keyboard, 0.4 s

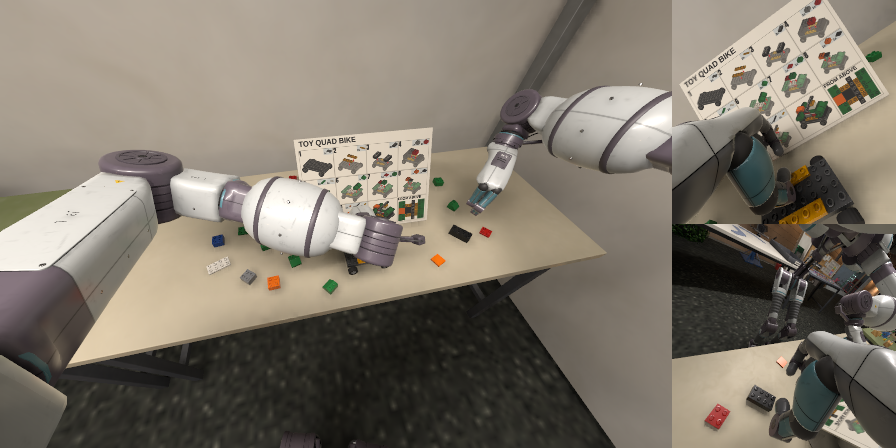R 417 479 463, 1 100 0, -62 1 -78, 26, tips 24 26 133, 25 90 135, 9 55 93. L 76 553 401, -1 99 16, 19 16 -97, 11, tips 24 -36 134, 26 -80 135, 9 -55 92. Base. Head 6 51. Camera 606, 0 77 63, 100 0 0

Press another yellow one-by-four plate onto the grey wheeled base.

L> a1 w1 x1
